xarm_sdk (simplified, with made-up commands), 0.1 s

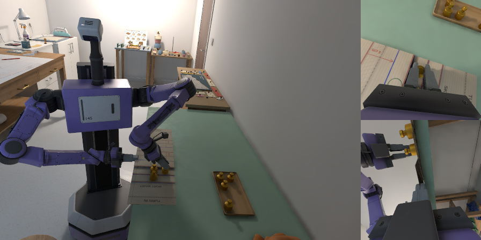R 318 149 10, 30 95 0, 1 0 -100, 0. L 453 265 50, 11 60 -79, 99 -17 1, 17. Base. Camera 1222 -43 715, -81 37 -45, 37 92 11
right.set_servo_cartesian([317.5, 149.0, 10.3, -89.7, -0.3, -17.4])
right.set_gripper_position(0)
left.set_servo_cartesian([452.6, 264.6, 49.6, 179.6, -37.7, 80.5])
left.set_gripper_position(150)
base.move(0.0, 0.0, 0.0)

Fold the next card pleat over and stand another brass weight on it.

right.set_servo_cartesian([318.7, 149.9, 2.8, -89.9, 0.2, -17.8])
left.set_servo_cartesian([448.8, 266.1, 54.5, 180.1, -37.4, 79.9])
left.set_gripper_position(0)
base.move(-0.1, 0.0, 0.0)
